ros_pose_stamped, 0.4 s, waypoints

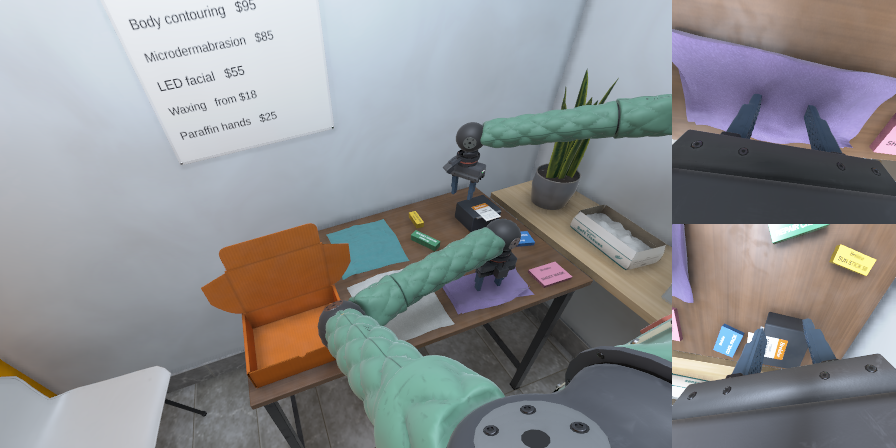R 815 -332 182, 0 0 -100, 93 37 0, 48. L 552 -245 23, 0 0 -100, -17 -98 0, 57. Base. Camera 100 354 856, 74 -22 -64, -38 -92 -12
right_pose: {position: {x: 0.8147, y: -0.3317, z: 0.1820}, orientation: {x: -0.560, y: -0.829, z: 0.001, w: 0.000}}
right_gripper: {position: 0.0481}
left_pose: {position: {x: 0.5525, y: -0.2446, z: 0.0230}, orientation: {x: 0.996, y: -0.087, z: 0.001, w: 0.001}}
left_gripper: {position: 0.0566}
base: {forward: 0.0000, left: 0.0000, turn_left: 0.000}

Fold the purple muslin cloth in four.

right_pose: {position: {x: 0.8144, y: -0.3316, z: 0.1823}, orientation: {x: -0.560, y: -0.828, z: 0.001, w: 0.000}}
left_pose: {position: {x: 0.5521, y: -0.2441, z: 0.0141}, orientation: {x: 0.996, y: -0.087, z: 0.001, w: 0.001}}
base: {forward: 0.0000, left: 0.0001, turn_left: 0.000}
